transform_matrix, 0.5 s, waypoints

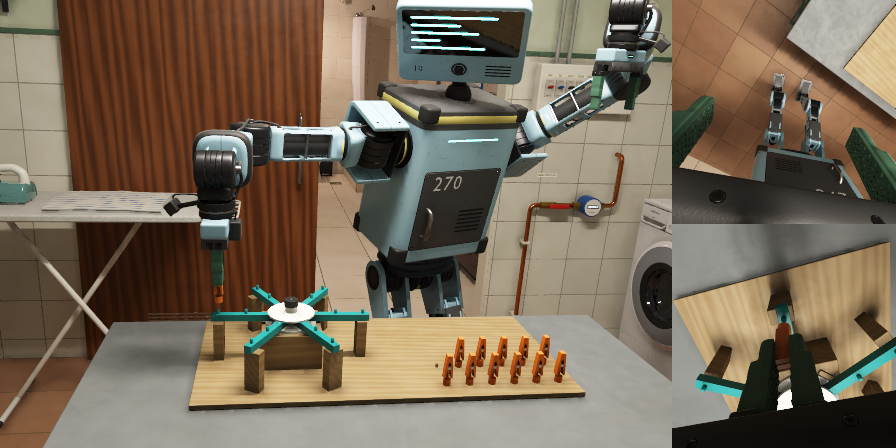R 285 -746 1040, 0 0 -100, -92 39 0, 11. L 404 154 1373, 0 0 -100, 0 -100 0, 110. Base. Camera 1293 -1052 1445, -84 47 -27, 47 88 4
right matrix: -0.386 -0.922 -0.002 0.285 -0.922 0.386 0.003 -0.746 -0.003 0.003 -1.000 1.040; gripper: 0.011
left matrix: 1.000 0.002 0.000 0.404 0.002 -1.000 -0.002 0.154 0.000 0.002 -1.000 1.373; gripper: 0.110
base: 0.000 0.000 0.000

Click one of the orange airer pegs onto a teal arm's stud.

right matrix: -0.395 -0.919 -0.002 0.284 -0.919 0.395 0.003 -0.748 -0.002 0.003 -1.000 1.027; gripper: 0.000
left matrix: 1.000 0.002 0.001 0.404 0.002 -1.000 -0.002 0.154 0.001 0.002 -1.000 1.373
